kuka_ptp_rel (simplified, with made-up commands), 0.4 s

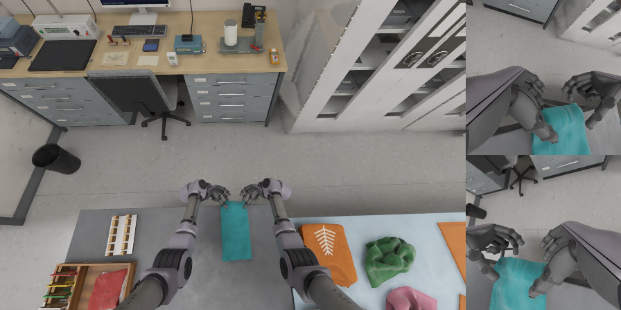R joints 11 -6 57 35 -65 17, 395 -61 795, -45 74 -50, 75 2 -66, 63, tips 9 -9 123, 23 80 125, 5 57 125, -11 40 66, -27 38 59. L joints 13 -9 53 35 -63 17, 397 22 795, -45 -77 -46, -74 4 67, 63, tips 9 9 123, 23 -80 125, 5 -57 125, -11 -40 66, -27 -38 60. Torso joints 642. Base. Camera 220 -2 1732, 41 -1 -91, -3 -100 0

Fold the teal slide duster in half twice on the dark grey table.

R: PTP_REL {A1 4.77, A2 0.45, A3 -9.24, A4 0.84, A5 -1.16, A6 2.87}
L: PTP_REL {A1 2.97, A2 0.58, A3 -6.12, A4 0.76, A5 -1.11, A6 3.81}
